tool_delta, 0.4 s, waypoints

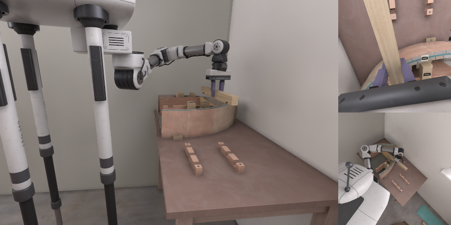R 242 148 892, 1 100 0, -97 1 -23, 29. Base. Camera 386, 1 27 96, 100 -2 0

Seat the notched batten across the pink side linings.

R374583499499501506471 B500500500
